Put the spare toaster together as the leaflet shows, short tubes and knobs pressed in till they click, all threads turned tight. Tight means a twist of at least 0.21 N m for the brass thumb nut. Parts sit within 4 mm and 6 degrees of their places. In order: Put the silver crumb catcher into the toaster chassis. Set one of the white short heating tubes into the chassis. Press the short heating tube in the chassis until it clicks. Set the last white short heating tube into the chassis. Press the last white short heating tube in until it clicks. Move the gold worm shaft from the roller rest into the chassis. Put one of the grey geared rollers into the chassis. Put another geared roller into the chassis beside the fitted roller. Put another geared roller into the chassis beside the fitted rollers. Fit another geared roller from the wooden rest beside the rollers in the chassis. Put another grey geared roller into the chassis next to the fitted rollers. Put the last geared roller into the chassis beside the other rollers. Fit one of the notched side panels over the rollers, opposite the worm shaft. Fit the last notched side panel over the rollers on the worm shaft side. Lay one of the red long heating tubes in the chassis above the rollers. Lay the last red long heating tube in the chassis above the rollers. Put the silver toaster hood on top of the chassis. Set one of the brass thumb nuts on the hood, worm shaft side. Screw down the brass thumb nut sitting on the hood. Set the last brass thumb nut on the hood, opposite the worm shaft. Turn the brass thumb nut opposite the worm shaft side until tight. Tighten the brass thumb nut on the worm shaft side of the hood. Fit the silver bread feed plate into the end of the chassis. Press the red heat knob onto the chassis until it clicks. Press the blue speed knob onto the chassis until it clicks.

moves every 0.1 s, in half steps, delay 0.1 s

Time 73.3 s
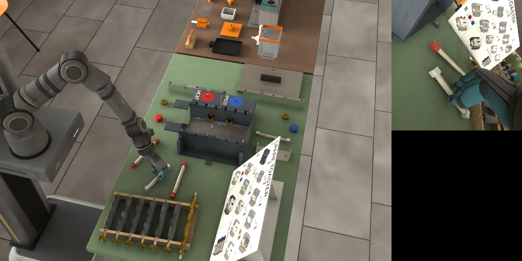C550 R455860498487598483580500440006t513529604i517547606m504547605e396748529

hold
hold
R498502498
hold
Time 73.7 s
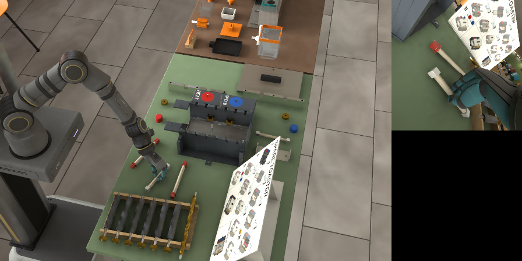C550 R455860498487598483580500440006t513528604i518547605m504548605e396748529

hold
hold
R500478498
R500450498
R502406498
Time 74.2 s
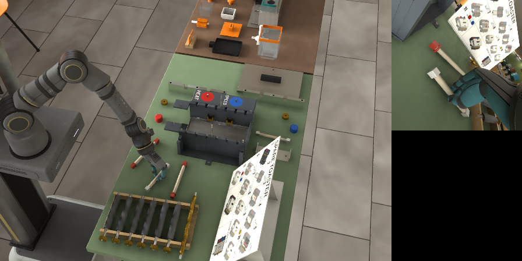C550 R455859498487598483580500440006t513529604i518547605m504548605e396748529

R500372498
R500344498
R498330498
R498330498500500500500
